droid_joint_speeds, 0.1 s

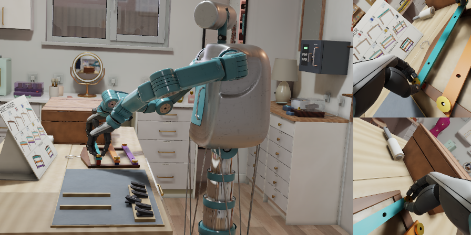R joints 42 12 -34 73 -7 -95 79, 567 -245 61, 0 1 -100, 56 -83 0, 16, tips 15 31 124, 24 63 125, 6 62 125. L joints 81 23 -110 86 41 -46 71, 540 74 62, 0 1 -100, -95 32 0, 16, tips 15 -32 123, 23 -64 125, 5 -62 125. Torso joints 410. Base. Camera 559 2048 530, -16 -97 -15, -99 16 5

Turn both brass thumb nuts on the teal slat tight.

[0.31, -0.38, 0.20, -0.77, -0.26, -0.32, 0.76, 0.99, 0.000, 0.000, 0.000, 0.000, 0.000, 0.000, 0.000, 0.000, 0.000, 0.29, -0.05, -0.50, -0.27, 1.17, 0.96, -1.59, 0.99, 0.000, 0.000, 0.000, 0.000, 0.000, 0.000, 0.000, 0.000, 0.000, 0.000, 0.000, 0.000, 0.00]
